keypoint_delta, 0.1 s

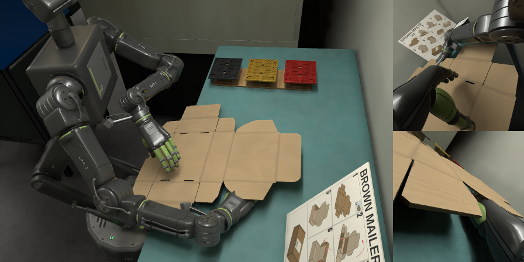R 44 885 562, 28 89 35, 56 -45 70, 28, tips 56 104 74, 27 140 101, 4 154 102, -18 145 97, -39 121 88. L -209 797 689, 15 97 -20, -57 25 78, 96, tips 16 12 123, 21 -106 124, 4 -107 125, -13 -107 122, -28 -104 102. Base. Camera 1690, -8 69 72, 99 11 0

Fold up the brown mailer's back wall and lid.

R500500500503497504498501497t500500500i500503496m500500500r500500500l500502497 L536493519504495526461513497t499500500i500499499m500501500l500500500 B500500500
